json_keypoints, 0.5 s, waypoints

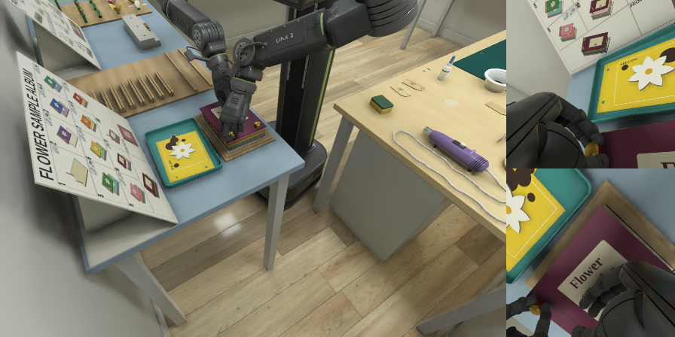R 450 163 886, 23 95 -21, -5 -21 -98, 17, tips 13 24 104, 20 55 105, 5 54 105, -8 34 56, -18 33 50. L 506 223 859, -1 0 -100, -94 -34 1, 10, tips 14 -27 104, 19 -48 105, 6 -53 104, -8 -34 51, -18 -33 46. Base. Camera 845 656 1368, -45 -46 -77, -72 69 1
{"right": {"points": [422.0, 49.5, 911.1, 450.6, 167.3, 904.0, 448.9, 159.6, 867.4], "thumb": [12.7, 24.3, 104.4], "index": [19.6, 54.8, 105.4], "middle": [5.3, 53.8, 104.8], "ring": [-8.4, 34.0, 55.8], "little": [-17.6, 33.2, 49.7]}, "left": {"points": [507.7, 223.5, 979.0, 492.1, 218.3, 859.2, 520.6, 228.5, 858.8], "thumb": [13.5, -27.5, 103.8], "index": [19.4, -48.0, 104.7], "middle": [5.5, -52.7, 104.2], "ring": [-8.3, -33.5, 51.1], "little": [-17.5, -33.0, 46.1]}, "base": [0.0, 0.0, 0.000]}

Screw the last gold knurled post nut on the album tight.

{"right": {"points": [421.8, 49.9, 907.1, 450.9, 168.1, 902.2, 449.1, 159.4, 861.3], "thumb": [12.8, 24.6, 104.4], "index": [19.6, 55.7, 105.4], "middle": [5.4, 62.4, 105.4], "little": [-17.9, 33.2, 49.5]}, "left": {"points": [505.9, 225.1, 979.0, 497.4, 231.5, 859.1, 512.3, 218.1, 859.0], "thumb": [13.1, -39.2, 100.8], "index": [18.4, -42.6, 102.9], "middle": [5.0, -47.0, 102.4], "ring": [-8.2, -34.4, 48.2], "little": [-17.8, -34.0, 43.5]}, "base": [0.0, 0.1, 0.001]}
